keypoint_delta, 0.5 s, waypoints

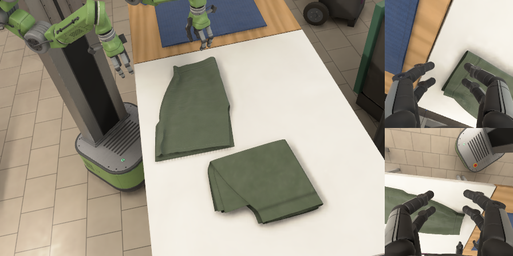R -380 915 1137, 14 99 3, -29 1 96, 57, tips 18 -36 146, 18 36 146, -18 37 146, -18 -37 146. L -93 968 1320, -6 100 4, 58 7 -81, 57, tips 18 37 146, 18 -36 146, -18 -36 147, -18 36 146. Base. Camera 1064, -10 75 65, 99 13 0

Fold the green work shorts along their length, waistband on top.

R580527552492499498502502488t500503500i500495500m500495500r500505500 L514514488486495484514504491t500499500i500500500m500501500r500500500 B500500500
